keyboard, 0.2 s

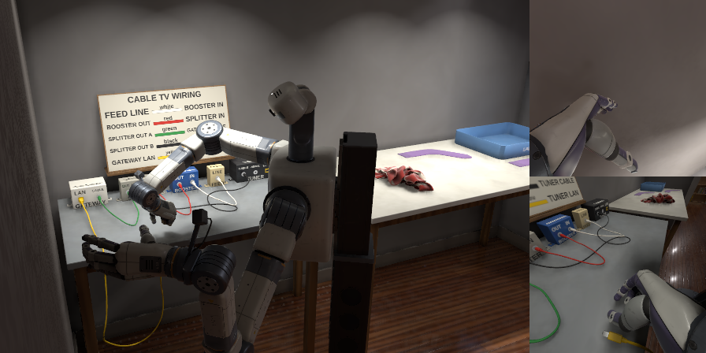R -383 791 1627, -37 83 42, 85 11 52, 10, tips 15 29 124, 16 64 125, 6 44 74, -10 40 66, -21 39 60. L -296 463 884, -63 -1 77, 77 9 63, 96, tips 15 12 123, 21 -106 124, 4 -106 125, -13 -107 122, -28 -104 102. Base. Camera 849, 0 36 93, 100 0 0

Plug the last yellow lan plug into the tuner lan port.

R> a11 f7 s31 i2 q1 l2
